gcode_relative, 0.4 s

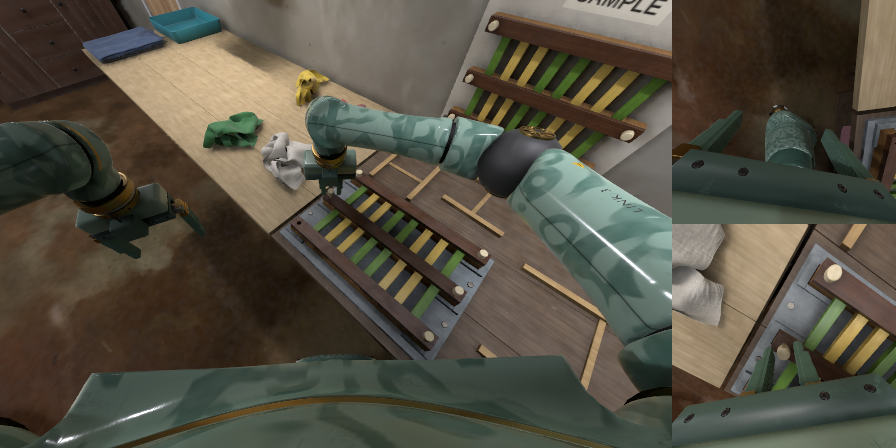R 539 -3 80, 13 -1 -99, -2 -100 1, 27. L 376 323 128, 0 0 -100, 39 -92 0, 110. Base. Camera 152 -2 518, 54 -2 -84, -3 -100 0

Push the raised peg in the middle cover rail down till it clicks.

T1 G91 G1 X0.6 Y0.5 Z12.6 A0.3 B6.7 C0.4 S27.4
